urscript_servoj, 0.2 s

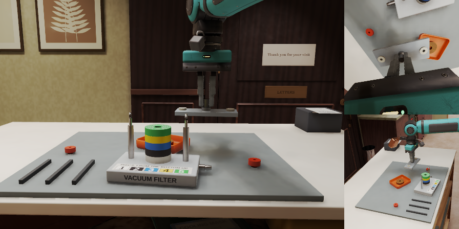R joints 14 14 77 0 89 23, 777 -183 146, 0 -1 -100, 60 80 -1, 13. Base. Camera 219 211 231, 87 -47 -17, -47 -88 0
servoj([0.2478, 0.2431, 1.3503, -0.0068, 1.5472, 0.3950])
rq_move(225)
set_base([0.000, 0.000, 0.0000])

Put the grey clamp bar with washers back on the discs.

servoj([0.1873, 0.1988, 1.3748, -0.0041, 1.5682, 0.4551])
rq_move(254)
